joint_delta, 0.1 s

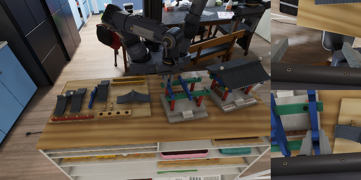R joints 2 47 40 72 -46 84 43, 539 -80 171, 0 0 -100, -1 -100 0, 12. L joints 1 -5 -10 94 -20 87 -10, 340 372 287, 0 0 -100, 0 -100 0, 110. Torso joints 540. Base. Camera 1066 -274 650, -73 5 -68, 14 99 -8

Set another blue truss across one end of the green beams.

R503498500504500498500488
